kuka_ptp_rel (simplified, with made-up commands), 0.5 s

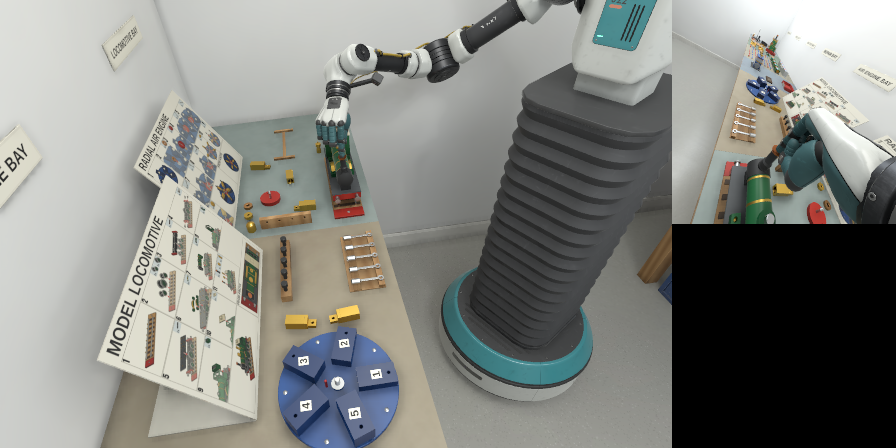R joints 20 45 88 84 -68 -41, 530 -364 1024, 21 28 -94, 73 59 34, 0, tips 21 44 80, 17 50 125, 6 44 75, -10 40 66, -22 39 60. Torso joints 449. Base. Camera 1021 333 1553, -40 -62 -67, -80 60 -8

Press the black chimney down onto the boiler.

PTP_REL {A1 0.77, A2 2.14, A3 3.27, A4 0.61, A5 -0.97, A6 3.98}
SET_index({index_x 0.1, index_y 0.4, index_z 0.0})
